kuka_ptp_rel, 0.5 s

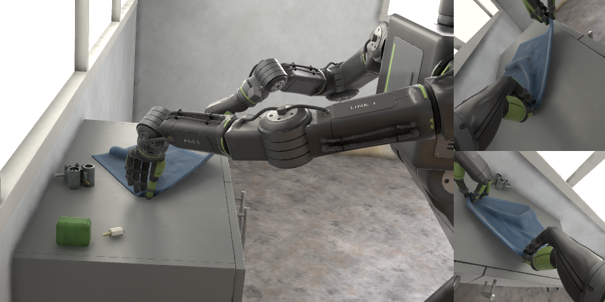R joints 8 59 -19 129 25 -80 58, 421 -320 71, 6 -2 -100, 96 -26 6, 0, tips 16 39 125, 21 54 127, 6 53 125, -13 47 121, -27 49 109. L joints 69 -7 -82 35 100 -48 -55, 572 -136 17, 8 -5 -100, -13 99 -6, 3, tips 14 -33 126, 22 -51 126, 3 -51 126, -13 -48 122, -28 -54 109. Torso joints 417. Camera 525 1118 594, -9 -93 -35, -99 6 9

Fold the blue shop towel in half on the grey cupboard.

R: PTP_REL {A1 -0.10, A2 0.06, A3 0.06, A4 0.10, A5 -0.02, A6 0.00, A7 0.07}
L: PTP_REL {A1 0.85, A2 0.97, A3 -0.12, A4 2.23, A5 -0.56, A6 -0.41, A7 1.95}
L: GRIP(0.0)
L: SET_thumb({thumb_x 5.5, thumb_y -36.7, thumb_z -20.1})
L: SET_index({index_x -3.2, index_y 19.6, index_z -9.9})
L: SET_middle({middle_x 1.2, middle_y 9.1, middle_z -6.1})
L: SET_little({little_x 0.4, little_y 3.4, little_z 0.0})
